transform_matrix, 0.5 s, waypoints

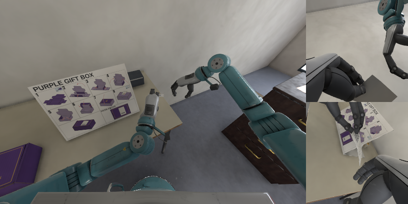R 541 -152 932, 0 1 -100, 31 95 0, 45, tips 15 17 124, 21 77 125, 4 77 125. L 486 -13 983, 88 -13 -45, -45 6 -89, 0, tips 16 -40 124, 22 -51 125, 4 -51 125. Base. Head 0 50. Camera 155 -1 1334, 64 0 -77, 0 -100 0
right matrix: -0.950 0.313 -0.001 0.541 0.313 0.950 0.005 -0.152 0.002 0.005 -1.000 0.932; gripper: 0.045; thumb: 0.015 0.017 0.124; index: 0.021 0.077 0.125; middle: 0.004 0.077 0.125
left matrix: -0.142 -0.449 0.882 0.486 -0.990 0.064 -0.126 -0.013 0.000 -0.891 -0.453 0.983; gripper: 0.000; thumb: 0.016 -0.040 0.124; index: 0.022 -0.051 0.125; middle: 0.004 -0.051 0.125
base: 0.000 0.000 0.000
head: 0.000 0.873

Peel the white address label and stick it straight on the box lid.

right matrix: -0.950 0.313 0.001 0.541 0.313 0.950 0.004 -0.151 0.001 0.004 -1.000 0.933
left matrix: -0.142 -0.448 0.883 0.485 -0.990 0.063 -0.127 -0.012 0.001 -0.892 -0.453 0.983; thumb: 0.015 -0.050 0.120; index: 0.020 -0.043 0.121; middle: 0.004 -0.047 0.123
base: -0.066 0.123 0.172
head: 0.003 0.873
